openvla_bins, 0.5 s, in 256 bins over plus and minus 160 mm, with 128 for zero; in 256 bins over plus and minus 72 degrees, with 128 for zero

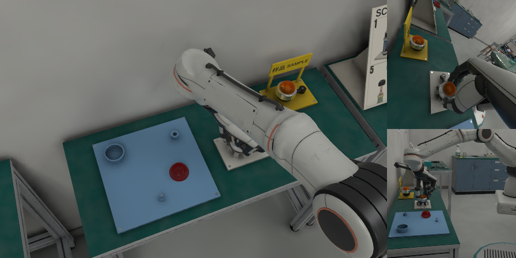R 127 30 970, -4 52 85, 98 19 -7, 50, tips 22 31 176, 33 104 178, 8 100 177, -14 61 80, -31 60 72. Camera 880, 4 -53 -84

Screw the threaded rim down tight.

127 128 128 126 147 159 66 127 125 128 128 130 129 128 129 128 128 128 128 128 128 128
